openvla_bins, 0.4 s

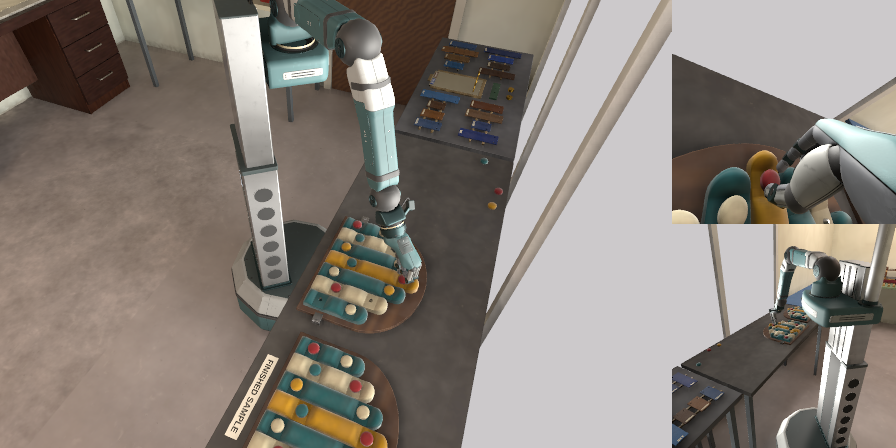R 185 139 1148, -2 67 74, 49 66 -57, 9, tips 15 30 124, 15 64 126, 7 44 74. Base. Camera 997, 2 -67 -74

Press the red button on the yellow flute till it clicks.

128 127 127 128 128 128 4 128 128 128 129 124 128 128 128 127 128 128 128
